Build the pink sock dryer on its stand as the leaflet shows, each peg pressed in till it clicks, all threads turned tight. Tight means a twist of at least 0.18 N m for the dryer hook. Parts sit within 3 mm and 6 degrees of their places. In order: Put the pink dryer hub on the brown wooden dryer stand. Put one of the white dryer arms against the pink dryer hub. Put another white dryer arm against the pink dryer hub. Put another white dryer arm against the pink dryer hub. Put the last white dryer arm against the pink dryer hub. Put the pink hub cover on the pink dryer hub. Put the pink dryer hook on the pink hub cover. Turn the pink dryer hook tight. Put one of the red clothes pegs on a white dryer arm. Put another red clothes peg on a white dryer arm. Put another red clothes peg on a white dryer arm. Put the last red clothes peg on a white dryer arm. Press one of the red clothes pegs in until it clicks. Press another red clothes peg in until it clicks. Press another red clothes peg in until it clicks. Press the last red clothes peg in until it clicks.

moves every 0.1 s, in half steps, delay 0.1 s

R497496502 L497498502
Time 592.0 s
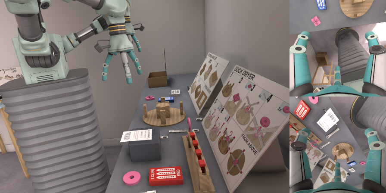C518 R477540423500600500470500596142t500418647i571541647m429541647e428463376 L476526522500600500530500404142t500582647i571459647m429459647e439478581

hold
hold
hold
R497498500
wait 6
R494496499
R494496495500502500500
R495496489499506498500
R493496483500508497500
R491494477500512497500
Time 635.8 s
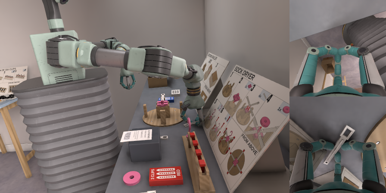C518 R548613454500600500469500595021t500481632i515509632m485509632e507528402 L465586546500600500513500401000t500508633i507496634m493497634e438517610

Rt500498500i501500500m504497500
Rt500501500i500499500m500499500
Rt500504498i498498498m501498498
Rt500506498i495497497m503498497
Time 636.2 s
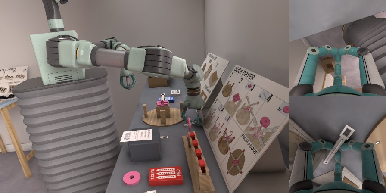C518 R548613454500600500469500595018t500480632i514508632m488508632e507528402 L465586546500600500513500401000t500508633i507496634m493497634e438517610

hold
Ri496497498m503497498
Ri498496498
hold
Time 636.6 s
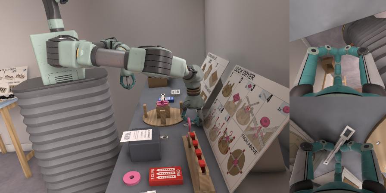C518 R548613454500600500468500595015t500482632i511508631m488508631e507528402 L465586546500600500513500401000t500508633i507496634m493497634e438517610

hold
R497488500
R496474501
R491456501502492499500
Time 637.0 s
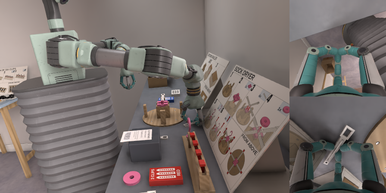C518 R548613454500600500468500595015t500482632i511508631m489508631e507528402 L465586546500600500513500401000t500508633i507496634m493497634e438517610

R482442503502482499500
R469430505500466500500
R459424507500456500500m501496498
R455428509500454500500
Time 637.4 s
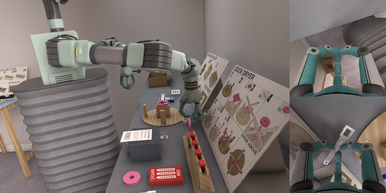C518 R545605454501600500459500591015t500482632i511508631m489508631e506523400 L465586546500600500513500401000t500508633i507496634m493497634e438517610

R457438508500456500500
R454446508498456501500
R448446510500450503500
R434444514500440503500
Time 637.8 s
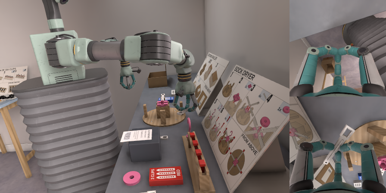C518 R538595456501600500438500578015t500482632i511508631m489508631e506516396 L465586546500600500513500401000t500508633i507496634m493497634e438517610

R421444516501430502500
R417454517500430500500t500504498i499495499e496460491
R418468516500436500500
R429482513500448500500
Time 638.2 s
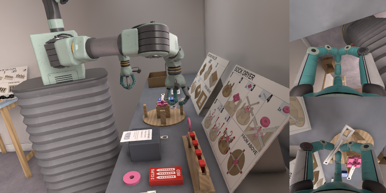C518 R527587458500600500414500552015t500482632i512508632m489508631e505510394 L465586546500600500513500401000t500508633i507496634m493497634e438517610

R438492512498456501500
R436500513500456500500
R432506514500454503500m500495499
R436516513501460502500
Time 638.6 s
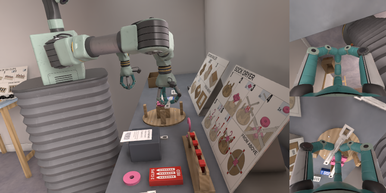C518 R517586460500600500404500528015t500482632i512507632m489508631e505507394 L465586546500600500513500401000t500508633i507496634m493497634e438517610

R450522509501468502500
R469520505
R484512502500490500500
hold
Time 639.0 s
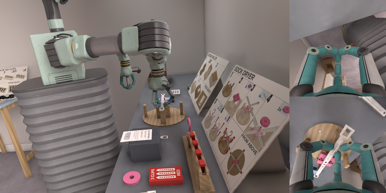C518 R510590462500600500401500512015t500481632i511507632m488507632e505509395 L465586546500600500513500401000t500508633i507496634m493497634e438517610

hold
hold
R497506500
R496514501500498503500
R497520500
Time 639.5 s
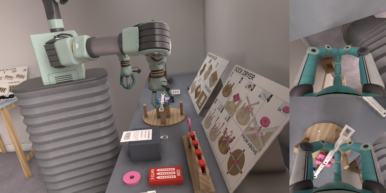C518 R509590462500600500401500511015t500481632i511507632m488507632e505509395 L465586546500600500513500401000t500508633i507496634m493497634e438517610

R497520500
hold
R497506500t500504498i500497499m501497499
Rt500501500i500499500m500499500
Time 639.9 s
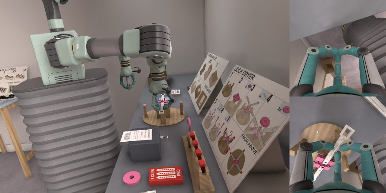C518 R509593462498600500401498510015t500481632i511507632m488507632e506511396 L465586546500600500513500401000t500508633i507496634m493497634e438517610

Rt500499500i501500500m499500500
Rt500498500i502501500m498501500
Rt500497500i503502500m497502500
Rt500496500i504502500m495502500
Rt500495500i509504501m494504501
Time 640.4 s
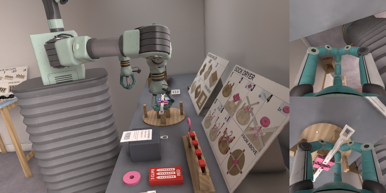C518 R509594462498600500401498510019t500479633i513508632m486508632e506512396 L465586546500600500513500401000t500508633i507496634m493497634e438517610

Rt500498500i509504501
Rt500501500i509504501
Ri502501500m498501500
Rt500501500
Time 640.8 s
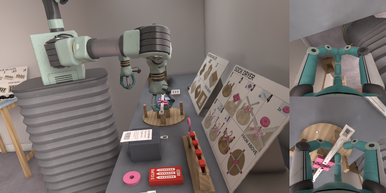C518 R509594462498600500401498510032t500475633i521512632m481511633e506512396 L465586546500600500513500401000t500508633i507496634m493497634e438517610

Ri498499500
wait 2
R499484496500496500500
R499472491500492500500
R499468481502484499500
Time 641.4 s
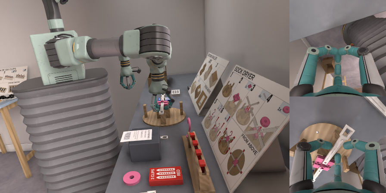C518 R509594462498600500400498510031t500476633i521512632m480512633e506511396 L465586546500600500513500401000t500508633i507496634m493497634e438517610

R499472474502478499500
R498480470504474499500
R498484470506474501500
R498488472506476501500
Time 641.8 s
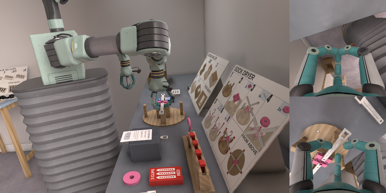C518 R509589459499600501400499500031t500476633i521512632m480512633e504508392 L465586546500600500513500401000t500508633i507496634m493497634e438517610

R497492475506478501500
R498494477506480501500
R498494477506480501500
R499496474507478500500
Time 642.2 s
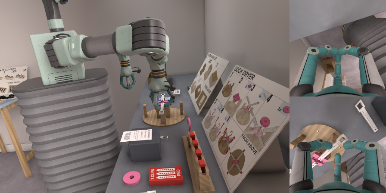C518 R509588455498600503401498487031t500476633i521512632m480512633e501507387 L465586546500600500513500401000t500508633i507496634m493497634e438517610

R499498474506476498500
R498502472506474498500
R496504473506474498500t500496500i504502500m496502500e483500473
R494506475507476500500t500490502i511506505m489506505e482502471
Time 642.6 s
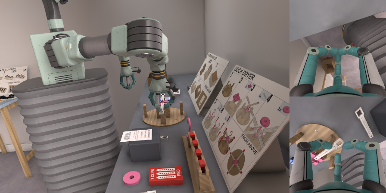C518 R509588451497600507403499475031t500476633i521512632m480512633e499507381 L465586546500600500513500401000t500508633i507496634m493497634e438517610

R496508476507476500500t500486510i515509513m485509513e483498473
R493514473509474499500t500483513m487507511
R493520469510468498500i509506508m490506508
R490530458514458495500
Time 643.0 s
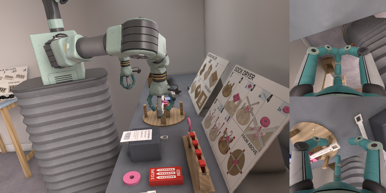C518 R509590447497599510407501462063t500462642i535520643m465520643e496507377 L465586546500600500513500401000t500508633i507496634m493497634e438517610

R487536450515448494500
R485536452515448494500t500499500
R486532459511454495500t500499500
R489522474507470495500
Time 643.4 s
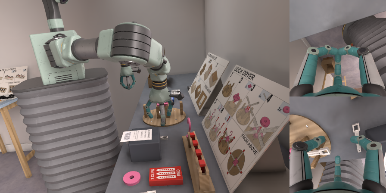C518 R507595441496599517419506441074t500455646i539523646m460523646e490510369 L465586546500600500513500401000t500508633i507496634m493497634e438517610

hold
R497502495
hold
hold
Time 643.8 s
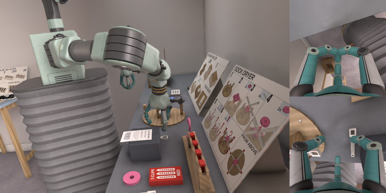C518 R506598437495598519428510431075t500455647i539523646m460523646e487512366 L465586546500600500513500401000t500508633i507496634m493497634e438517610

hold
R500514500499498498500
R500532500
R500544500
R500544500
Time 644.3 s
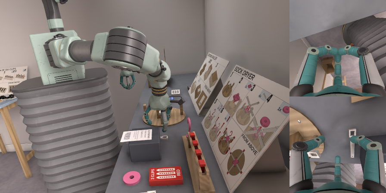C518 R507600437495598518428510431075t500455647i539523646m460523646e487513366 L465586546500600500513500401000t500508633i507496634m493497634e438517610

R500530500500500500500
R500516503
R509506513
R522500524
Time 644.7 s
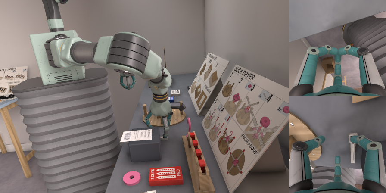C518 R507606437495598518429510431075t500455647i539523646m460523646e488516367 L465586546500600500513500401000t500508633i507496634m493497634e438517610

R531498534
R534496537
R531490534
R526482530
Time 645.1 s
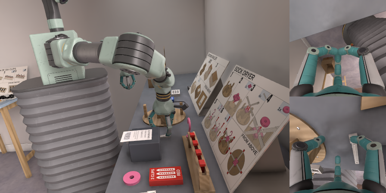C518 R511606441495598518429509431075t500455647i539523646m460523646e492516372 L465586546500600500513500401000t500508633i507496634m493497634e438517610

R517466520e517478520
R508454511e509474513
R502460503
hold
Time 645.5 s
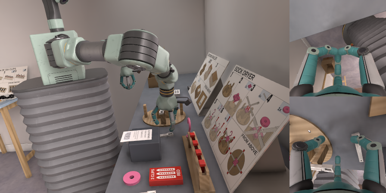C518 R515603445495598518429510431075t500455647i539523646m460523646e494514375 L465586546500600500513500401000t500508633i507496634m493497634e438517610

hold
hold
hold
R486500483492504499500t500504497i495497495m504498498
